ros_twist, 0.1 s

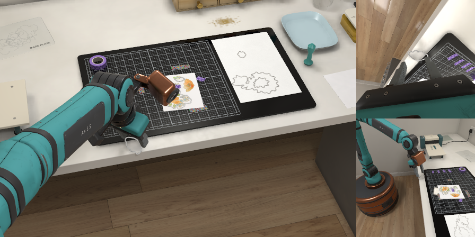R 642 -390 45, 23 -23 -95, 70 71 0, 49. Camera -334 -246 1131, 67 -18 -72, -24 -97 1

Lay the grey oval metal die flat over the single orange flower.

twist: {linear: {x: 0.008, y: 0.003, z: -0.001}, angular: {x: -0.11, y: -0.19, z: 0.69}}
gripper: {position: 0.049}
